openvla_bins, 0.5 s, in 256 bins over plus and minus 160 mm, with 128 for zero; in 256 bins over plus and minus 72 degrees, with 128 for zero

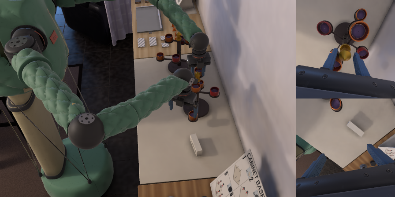R 163 59 1493, 8 69 72, 87 30 -38, 110. L 259 -126 1668, 8 69 72, 99 -14 3, 42. Base. Camera 1397, -8 -69 -72

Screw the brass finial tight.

128 128 128 128 128 128 255 128 128 128 127 123 122 0 128 128 128
